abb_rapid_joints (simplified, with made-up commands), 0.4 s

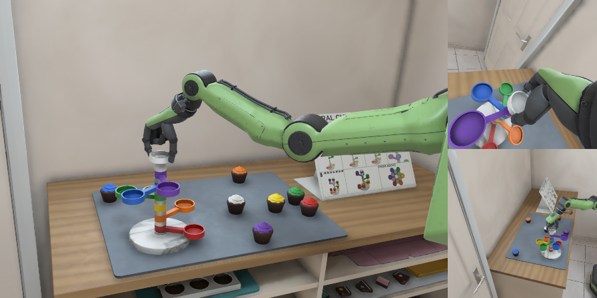R joints 66 1 45 -74 0, 773 -163 256, 0 0 -100, 100 -2 0, 35, tips 16 11 125, 14 77 125, 6 45 70, -10 42 62. Torso joints 800. Base. Camera 133 739 671, 42 -84 -34, -88 -47 5
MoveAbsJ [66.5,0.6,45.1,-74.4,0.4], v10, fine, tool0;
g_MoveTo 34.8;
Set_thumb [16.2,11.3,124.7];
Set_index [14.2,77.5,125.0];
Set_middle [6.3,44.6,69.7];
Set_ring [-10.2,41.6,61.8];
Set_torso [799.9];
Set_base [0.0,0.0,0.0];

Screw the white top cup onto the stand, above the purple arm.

MoveAbsJ [66.7,0.7,44.8,-74.4,0.4], v10, fine, tool0;
g_MoveTo 41.7;
Set_thumb [12.0,7.2,124.8];
Set_index [16.7,83.0,125.1];
Set_middle [6.3,44.6,68.9];
Set_ring [-10.2,41.6,61.5];
Set_base [-0.1,0.0,0.0];
